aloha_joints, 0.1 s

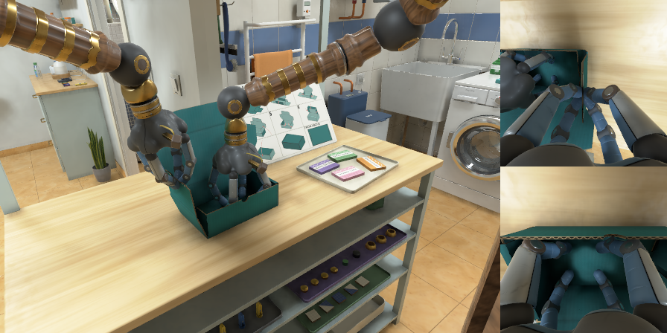R joints 33 53 -108 83 54 -71 15, 609 -76 881, 0 1 -100, 68 74 0, 69, tips 0 -44 179, 45 0 179, 1 44 179, -44 0 179. L joints 39 76 -120 100 74 -54 25, 608 98 1007, 1 -20 -98, -73 66 -14, 3, tips 0 10 178, 12 0 178, 1 -12 178, -10 1 178. Torso joints 624. Base. Camera -67 329 1377, 75 -49 -44, -57 -82 -4
[0.682, 1.334, -2.087, 1.753, 1.284, -0.934, 0.432, 0.01, 0.000, 0.010, 0.178, 0.012, 0.000, 0.178, 0.001, -0.012, 0.178, -0.010, 0.001, 0.178, 0.579, 0.931, -1.893, 1.446, 0.935, -1.231, 0.257, 0.35, 0.000, -0.044, 0.179, 0.045, 0.000, 0.179, 0.001, 0.044, 0.179, -0.044, 0.000, 0.179, 0.624, 0.000, 0.000, 0.000]

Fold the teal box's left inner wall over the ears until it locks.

[0.601, 1.339, -2.073, 1.733, 1.276, -0.983, 0.501, 0.00, 0.000, -0.011, 0.163, -0.012, 0.008, 0.160, -0.011, 0.014, 0.159, 0.023, -0.001, 0.153, 0.574, 0.928, -1.894, 1.435, 0.935, -1.230, 0.255, 0.35, 0.000, -0.044, 0.179, 0.044, 0.000, 0.179, -0.001, 0.044, 0.180, -0.045, -0.001, 0.179, 0.623, 0.000, 0.000, 0.000]
